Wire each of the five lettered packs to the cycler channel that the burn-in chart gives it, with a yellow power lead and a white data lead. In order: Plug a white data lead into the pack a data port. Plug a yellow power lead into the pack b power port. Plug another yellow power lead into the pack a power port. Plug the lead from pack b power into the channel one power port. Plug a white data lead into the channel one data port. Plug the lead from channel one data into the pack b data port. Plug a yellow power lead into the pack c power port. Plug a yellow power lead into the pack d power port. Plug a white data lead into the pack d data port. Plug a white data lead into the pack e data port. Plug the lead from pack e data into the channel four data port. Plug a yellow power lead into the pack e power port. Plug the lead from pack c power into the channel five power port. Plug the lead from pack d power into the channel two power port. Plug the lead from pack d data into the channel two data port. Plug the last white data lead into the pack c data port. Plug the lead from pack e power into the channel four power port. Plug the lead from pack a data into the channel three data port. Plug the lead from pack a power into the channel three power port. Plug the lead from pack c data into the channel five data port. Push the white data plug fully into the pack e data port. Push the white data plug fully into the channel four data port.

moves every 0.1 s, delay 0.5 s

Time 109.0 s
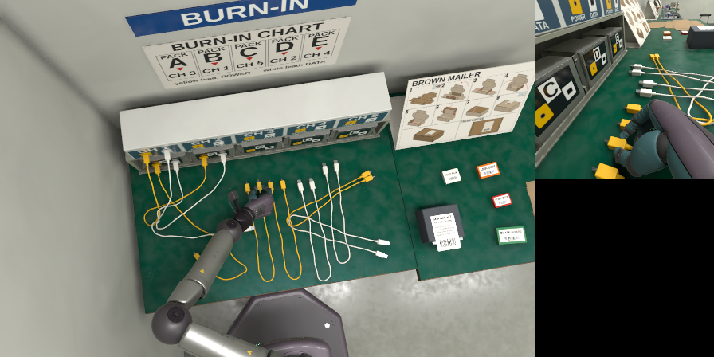C579 R494890321490578562599500516003t515534624i516560625m507544568r491540560l479540554e442796221

R501483500
R501472500m500501499r499502499l500501499
R500464502
R496465514
R491471528
R489485538501500500500
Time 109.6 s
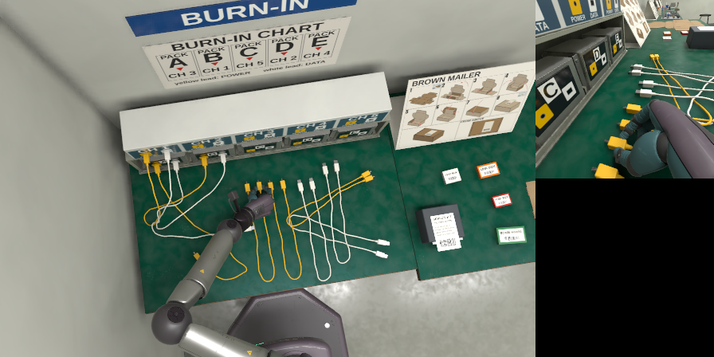C579 R494889321490578562599500515003t515534624i516560625m507544563r491541557l479541552e442794221

R490497540
R492506534
R495508526
R498506515
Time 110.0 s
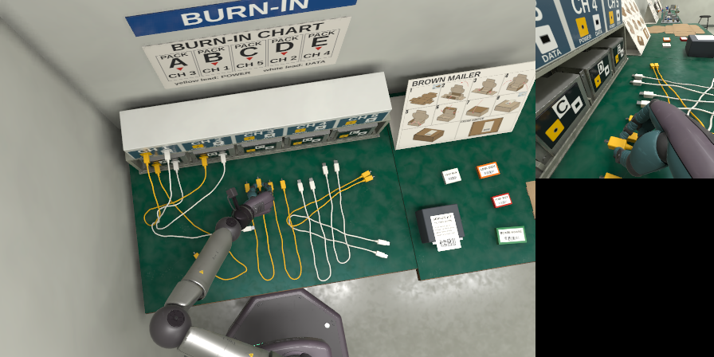C579 R493877324490577562599500516003t515534624i516560625m507545563r490542556l478542551e445784222

hold
hold
hold
hold
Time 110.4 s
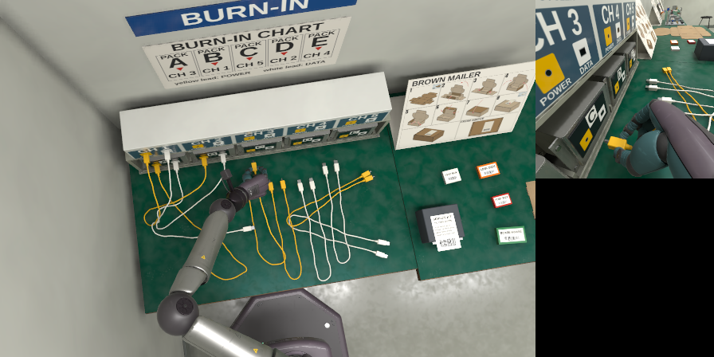C579 R489876337490577563599500515003t515534624i516560625m507545563r490542556l478542551e449788230

R499500502502500500500
R498501505503500501500t502513495r500501500
R498501507
R499500507
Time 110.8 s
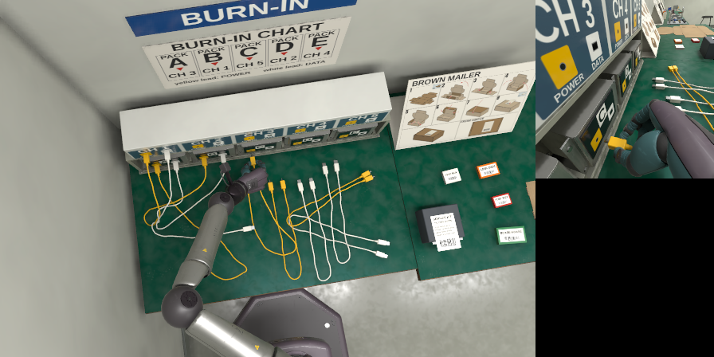C579 R489878340490577563599500516003t515534624i516560625m507545563r490542556l478542551e449789231

R500499506500501500500
R499499506500502501500
R498499506500503502500
R498499506500503503500
R498499505500502503500
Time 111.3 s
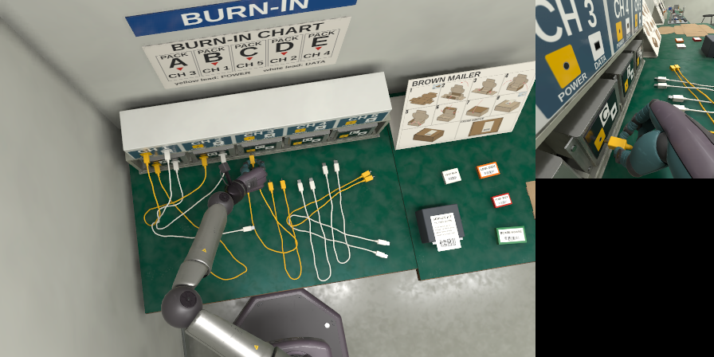C579 R488878342489575565599500516003t515534624i516560625m507545563r490543556l478542551e449791232

Rt504512497i502486495
hold
hold
hold
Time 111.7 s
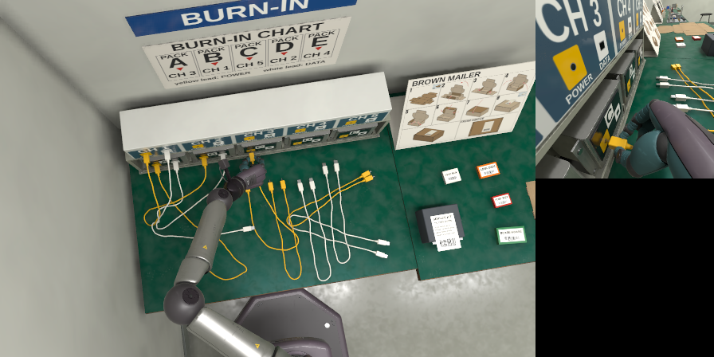C579 R487878344490575565599502513002t514535623i516560625m507545563r490543556l478542551e451791233

hold
hold
hold
hold
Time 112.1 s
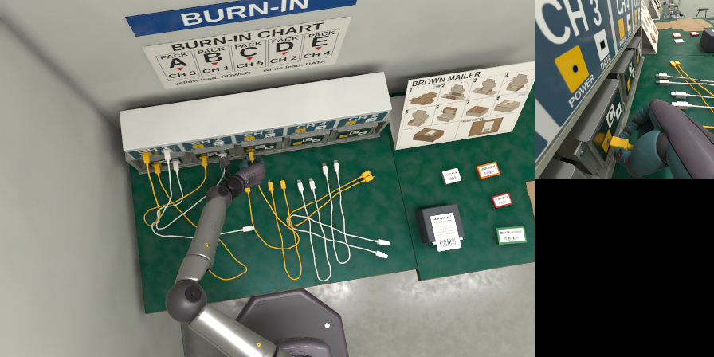C579 R487878345490575565599504511003t515535624i516560625m507545563r490543556l478542551e451791234

hold
hold
hold
hold
